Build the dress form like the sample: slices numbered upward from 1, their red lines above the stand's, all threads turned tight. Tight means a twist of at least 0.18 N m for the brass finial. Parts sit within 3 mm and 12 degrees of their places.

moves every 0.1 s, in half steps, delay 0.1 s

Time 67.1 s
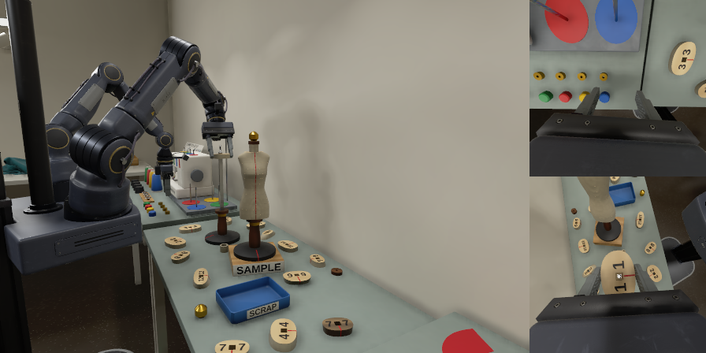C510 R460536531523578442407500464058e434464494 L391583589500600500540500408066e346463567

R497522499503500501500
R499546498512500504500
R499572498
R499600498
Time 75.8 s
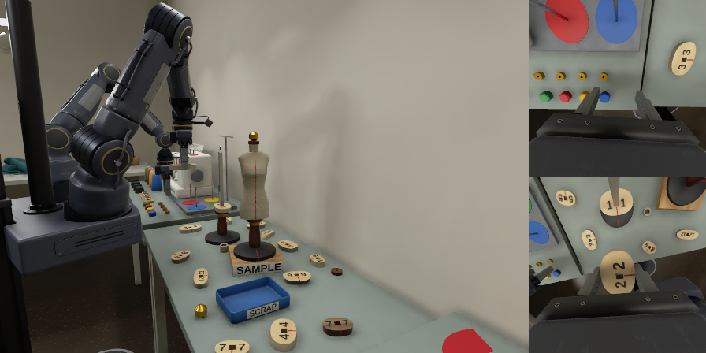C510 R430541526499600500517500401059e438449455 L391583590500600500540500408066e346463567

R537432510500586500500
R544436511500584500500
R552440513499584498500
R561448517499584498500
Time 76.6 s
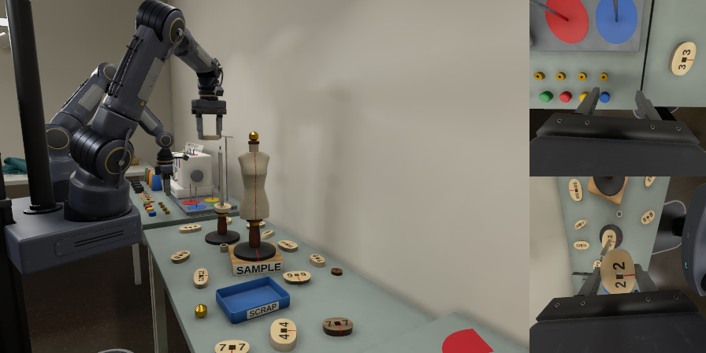C510 R454520532499600500413499450059e437449457 L391583590500600500540500408066e346463567

R528512504502522499500
R512506500
hold
hold
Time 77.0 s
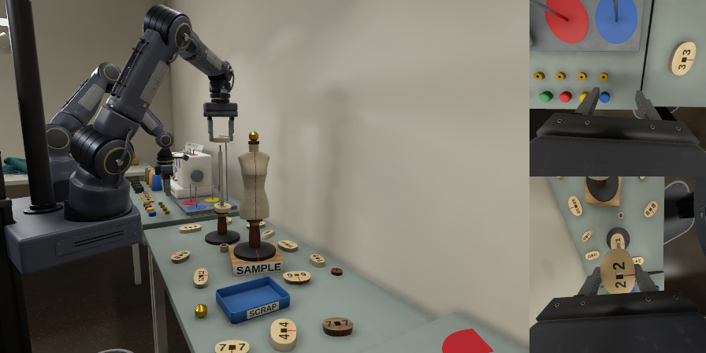C510 R459522533500600500407500464059e438450458 L391583590500600500540500408066e346463567

hold
hold
hold
R497498499
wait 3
R498508497 L511502484501500497510
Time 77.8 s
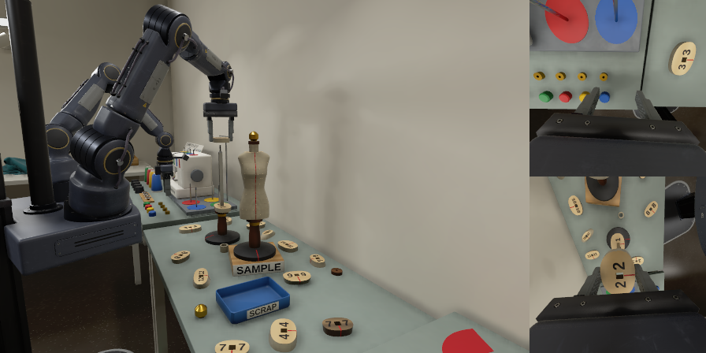C510 R459522533500600501407500463059e438449458 L391583590500600500540500408066e346463567

R500518496498502501500 L527506467503498493500
R500528496 L550514444506496487500
R501534497 L570522427507494481500
R501538497 L582526415510494478500
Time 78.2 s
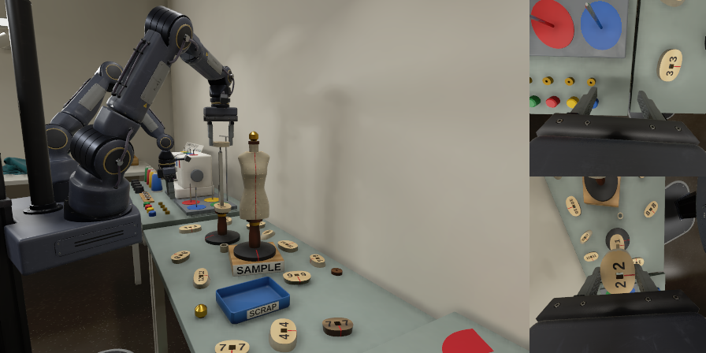C510 R459528533499600500407499464059e439450460 L401586579509600504542500409076e354463563

R499538498 L583528417513494476500
R498534497 L581534418512494474500
R498528497496500498500 L577540423512496477500
R498516497477500488500 L559542443509496483500
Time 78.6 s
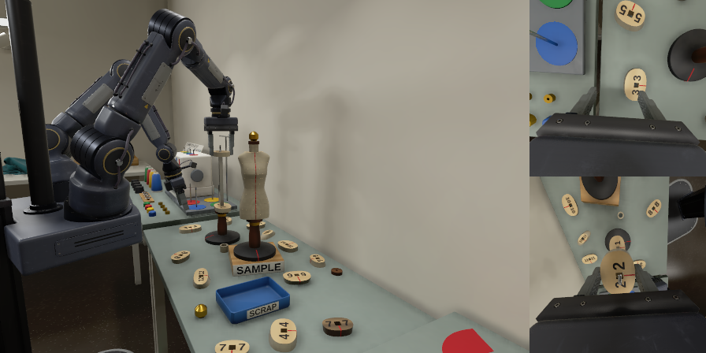C510 R459536533500600499407499464059e440451462 L419594562525596513546500411076e376465544

R500502496454500481500 L538542463504498488500
R500496496436500476500 L516538483
R500492496430500473500 L504528495501500497500
R499492494430500473500 L497516499
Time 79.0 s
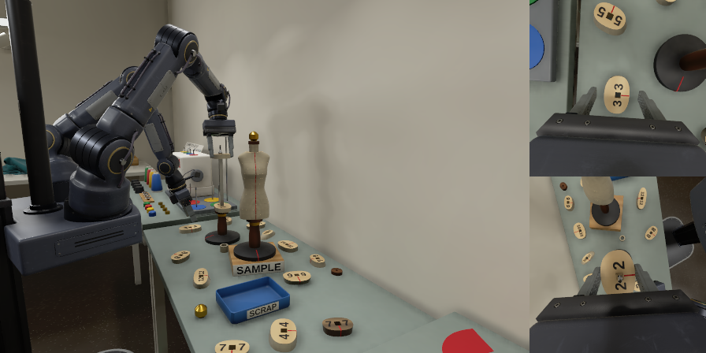C510 R460536532516589458407500464059e437458483 L425602557530594516547500412076e387472535

R498494497439500476500e449554613 L497504499
R497504499472500489500e457524561
R497520499503498501500
R499546498512500504500
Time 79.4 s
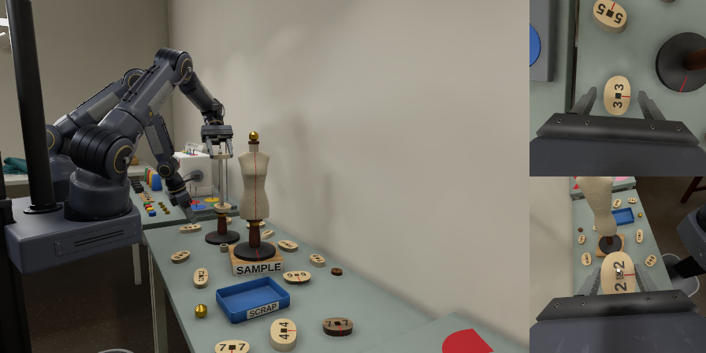C510 R460537531524574438407500464059e430464497 L424603557530594516547500412076e388472534

R497570499
R497590499
R497606499
R497610499
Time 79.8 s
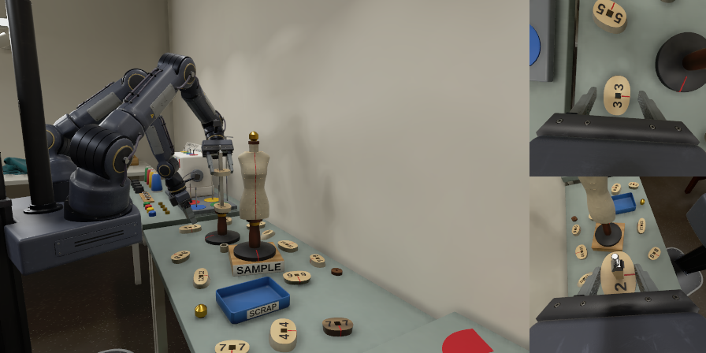C510 R460556531523576439407500464059e432470502 L424603557530594516547500412076e388472534

R497610499
R499592498
R499570498
R497542499
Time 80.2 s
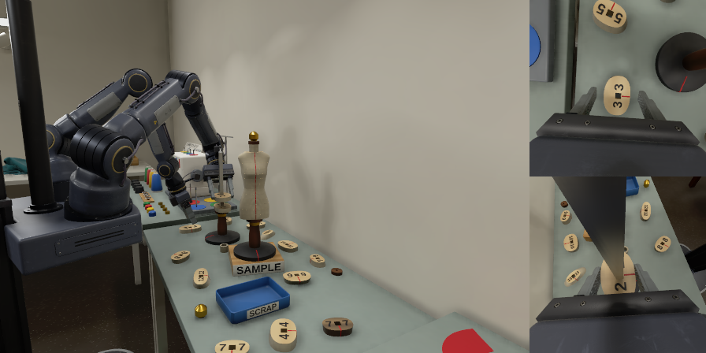C510 R460576531523576439407500464059e433480509 L424603557530594516547500412076e388472534

R497522499e510518505
R497508499
hold
hold
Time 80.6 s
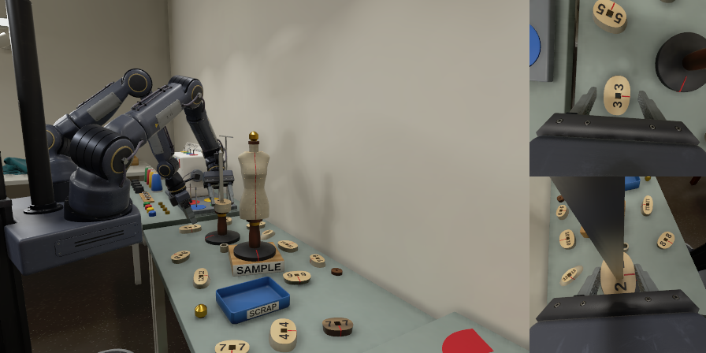C510 R460579531523576440407500464059e435482509 L424603557530594516547500412076e388472534

R499500498500500500517
hold
hold
hold
hold
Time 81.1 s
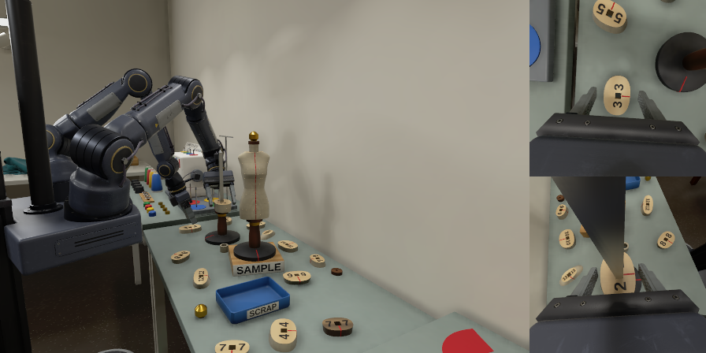C510 R460580531523576440407500464076e435482509 L424603557530594516547500412076e388472534

hold
R497496499 L499502498
R493486511 L499514498
R487472529 L499528498
R481458546500496500500 L500534500
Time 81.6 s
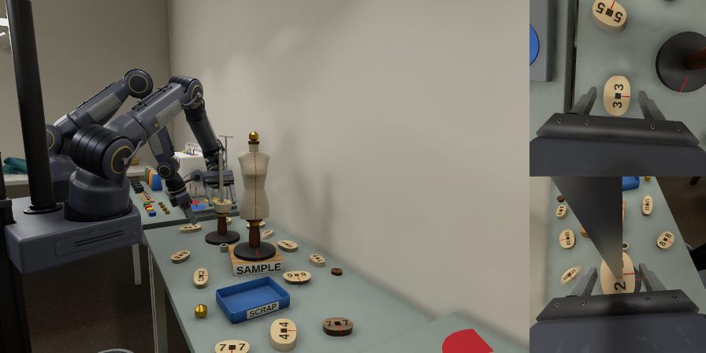C510 R459578533523576440407500464076e433482510 L424605557530594516547500412076e390475534

R478448556500492500500 L498534501500500500480
R479436550501488502500 L497524499
R483424541503482501496 L497512499
R487406522505474501500 L499502498
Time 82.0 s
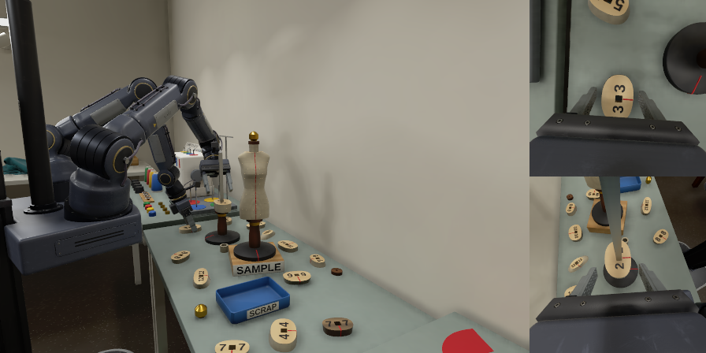C510 R455566544527577442409499458076e428479511 L424611557530594516547500412076e393480534

R490390503505468501500 L499500498
R499384479505466504500e494418431
R507392461505466504500e503420416
R513400445505464504500e505420401
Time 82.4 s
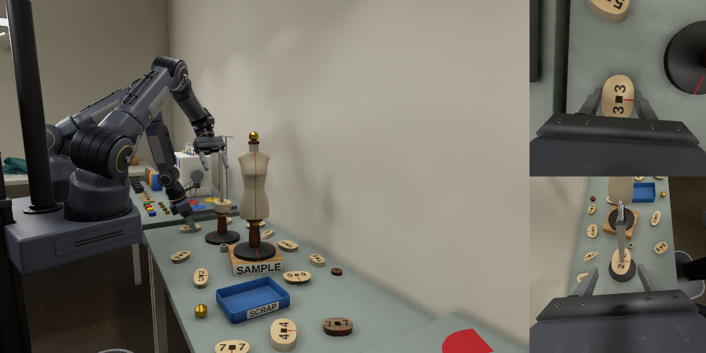C510 R454542543538580453422500437072e425462497 L424611557530594516547500412058e393480534

R514410435506462506500 L499496498
R519418423504462507500 L499480498
R523426414504460507500 L499458498
R526438407504458507500 L501438497500506500500
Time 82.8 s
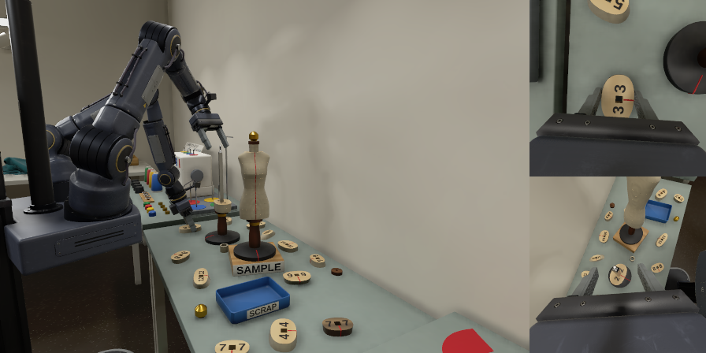C510 R458524528546583469443500418072e427447469 L424609557530594516547500412058e391476534

R526450405502458508500 L500424493500516500500
R530460402502456508500 L501406486499530503500
R530468400502454508500 L503390477499542503500
R529478398501452509500 L506384475499550503500
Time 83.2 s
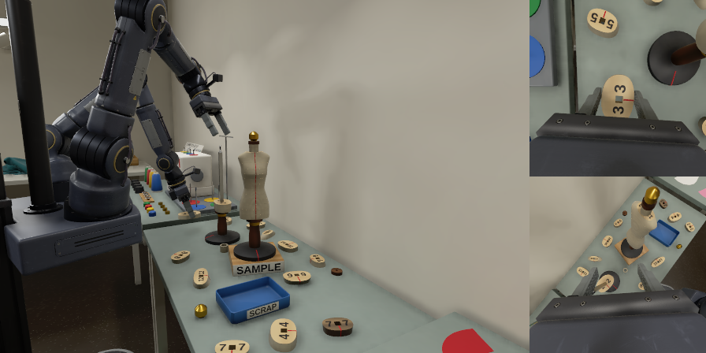C510 R465514508548587487474500404072e424443437 L425591555531594511532500405058e373462543

R531486397501448509500 L509382473499556503500
R531498401500448507500 L511388472499558503500
R533504400500448507500 L512386469499562503500
R531512401497448507500 L515386467499564503500
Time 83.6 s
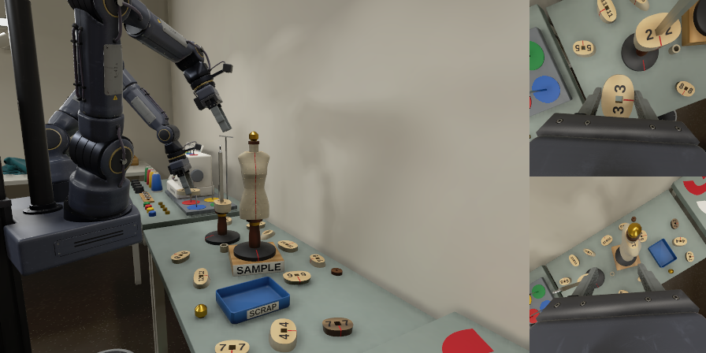C510 R472512486544589506512500401072e413447410 L427566549531595498491500400058e350456556

R530518407497448507500 L519390465499564503500
R529526410496448505500e471532440 L525392464498562501500
R527530413496448505500e482532448 L529396464499558498500
R529536412496446505500e493534453 L540394462498558497500
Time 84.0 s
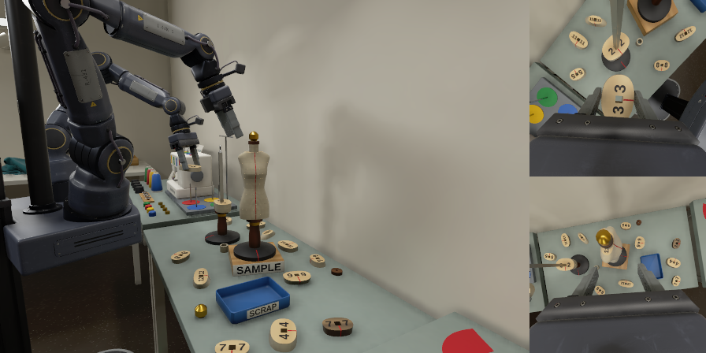C510 R479517466535592520548500412072e406454396 L432542542525595484447500415058e345456559

R529542412497448502500e503532458 L548400464496556498500
R530550411497446502500e515536458 L564412463496552498500
R531556409495446503500e525540457 L580428466496548498500
R531562409494448501500e536550455 L587462473497542499500
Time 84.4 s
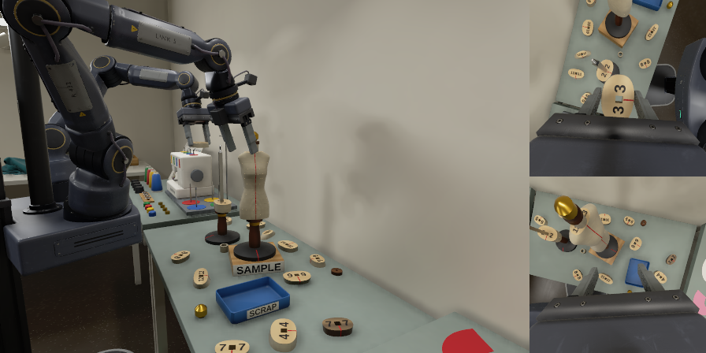C510 R486527448523593530578501438072e409462387 L444522534519595473418500443058e358462559

R530568411496452500500 L580494485497532499500
R529574412496460500500 L556512492499522498500
R527576418496470500500 L528514497499512498500
R525580422496476500500 L509508499499506498500
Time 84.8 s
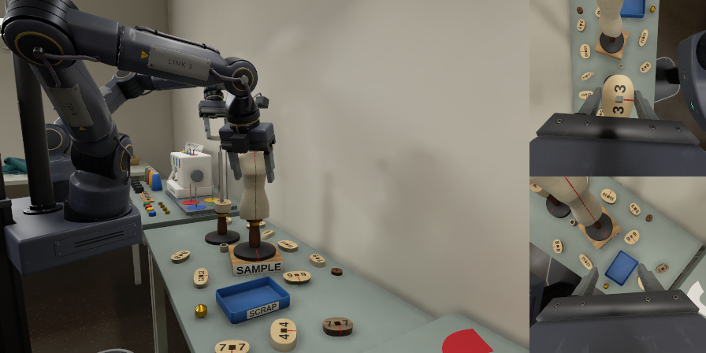C510 R494543429511594533594501466072e417475377 L459521532512594468407499462058e374471556

R527586425497478499500
R529590429497480499500
R527592432497482499500
R524594439499484498500
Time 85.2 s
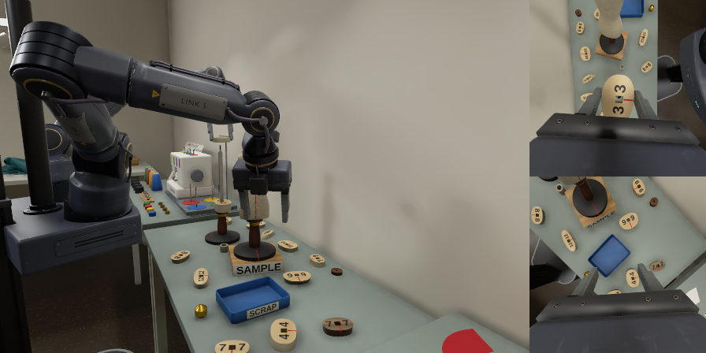C510 R500562413505594533598501482072e425491371 L460521531512594468407500464058e374472556

R522600444499484498500
R520604453499488498500
R517606459500490500500
R509594473
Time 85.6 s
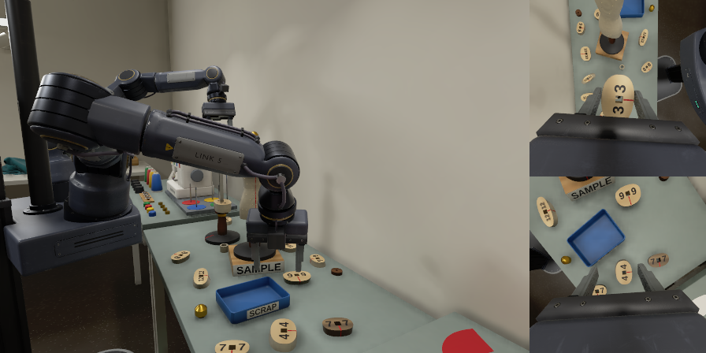C510 R505585402502594534600501493072e431508368 L460522531512594468407500464058e374472556

R505584485499498498500
R500560493
R499534498
R499514498
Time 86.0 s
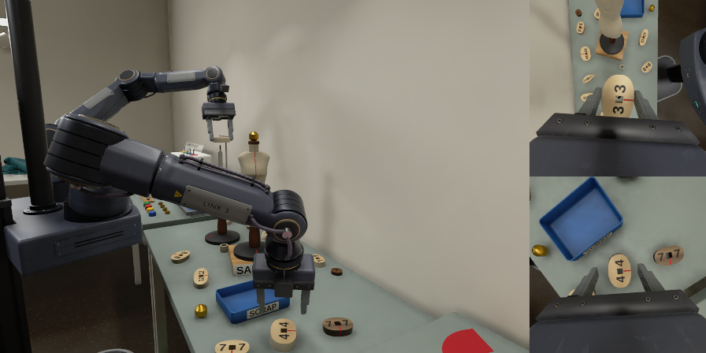C510 R507601399501594534600501495072e434517368 L460522532512594468407500463058e374472556

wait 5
L496498500
hold
hold
hold
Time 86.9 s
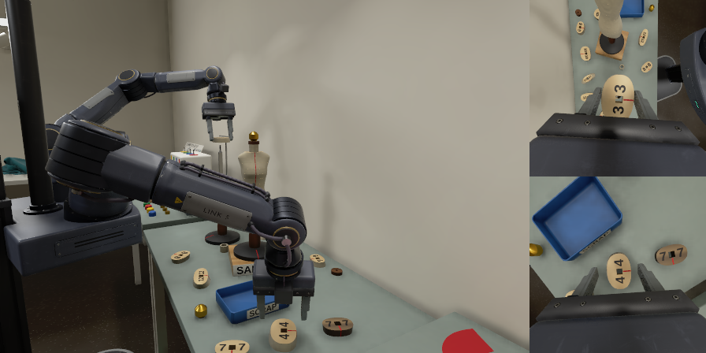C510 R507602399501594534600500495072e434518368 L460522532512594468407500464058e374472556

R498514501502500499500 L496508500
R497530502 L494518501
R497538502 L495528503
R498534501 L497534502
